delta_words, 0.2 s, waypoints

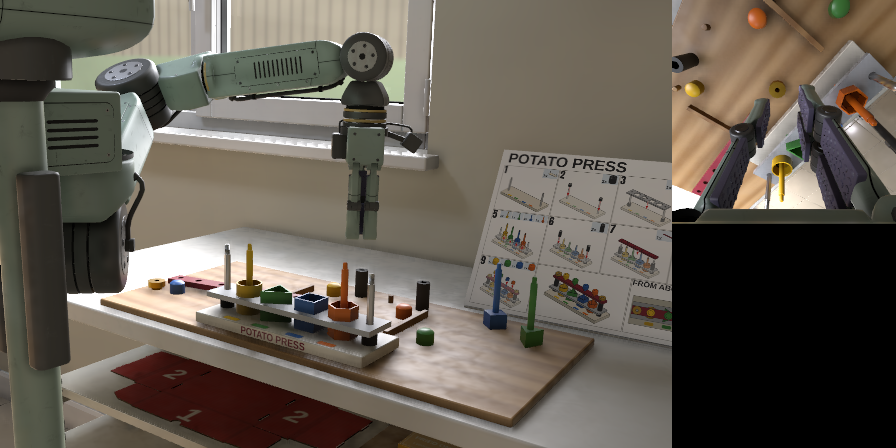R 43 214 1080, 0 100 0, 5 0 -100, 26. Base. Camera 1184, 1 19 98, 100 -3 0

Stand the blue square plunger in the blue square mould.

R right 53 down 1 away 2 tipaway 0 B500500500
